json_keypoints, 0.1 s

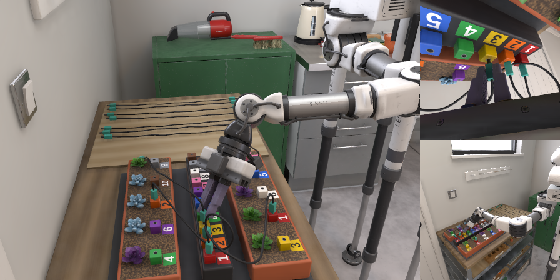R 797 307 104, 56 32 -76, -48 88 1, 11. Base. Camera 1016 884 609, -32 -81 -48, -93 37 -1
{"arm": {"points": [729.7, 268.9, 195.4, 804.6, 293.7, 103.7, 789.9, 320.6, 104.2]}, "base": [0.0, 0.0, 0.000]}

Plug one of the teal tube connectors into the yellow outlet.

{"arm": {"points": [732.5, 269.9, 175.6, 803.1, 298.0, 82.2, 793.5, 315.6, 82.4]}, "base": [0.1, 0.0, 0.000]}
